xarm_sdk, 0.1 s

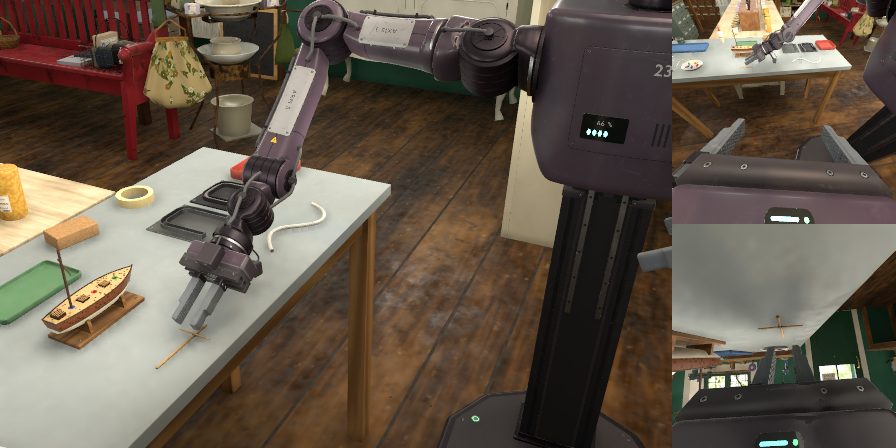R 486 -572 43, 86 -7 -50, 8 100 0, 24. L 398 52 273, -19 -82 -55, -96 26 -5, 110. Camera 1141 -47 642, -81 -34 -47, -39 92 0
right.set_servo_cartesian([486.5, -572.3, 42.7, -179.5, 59.9, 175.8])
right.set_gripper_position(182)
left.set_servo_cartesian([397.9, 51.9, 272.9, -174.5, -56.7, -109.7])
left.set_gripper_position(850)

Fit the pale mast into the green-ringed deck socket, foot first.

right.set_servo_cartesian([488.8, -573.1, 40.2, -179.6, 60.0, 175.6])
left.set_servo_cartesian([398.1, 51.8, 272.8, -174.4, -56.7, -109.8])
